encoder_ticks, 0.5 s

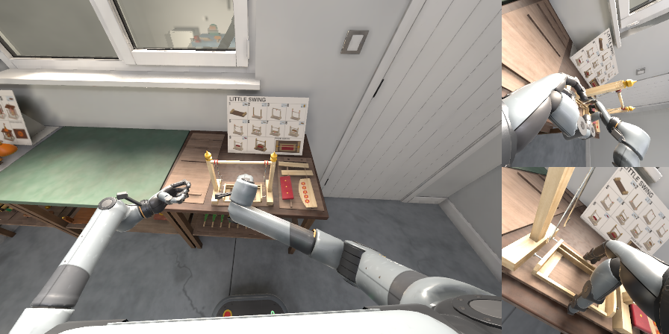R joints 25 17 -58 94 -9 -76 71, 545 16 795, 8 0 -100, 100 -6 8, 93, tips 17 -9 123, 28 99 126, 6 103 124, -13 40 67. L joints -9 38 1 100 123 -57 24, 483 211 902, -7 -98 16, -93 12 34, 17, tips 17 -23 107, 26 -69 109, 6 -44 74, -13 -41 66. Torso joints 664. Base. Camera 129 -3 1418, 67 -3 -74, -4 -100 0
2336,2238,1387,3116,1946,1183,2858,93,17,-9,123,28,99,126,6,103,124,-13,40,67,1941,2482,2063,3187,3446,1396,2324,17,17,-23,107,26,-69,109,6,-44,74,-13,-41,66,664,0,0,2048

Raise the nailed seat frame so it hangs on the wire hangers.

2334,2237,1384,3106,1940,1192,2864,89,17,-6,124,29,99,125,6,99,124,-13,41,67,1941,2482,2063,3186,3446,1396,2324,17,17,-23,107,26,-69,109,6,-44,74,-13,-41,66,664,0,0,2048
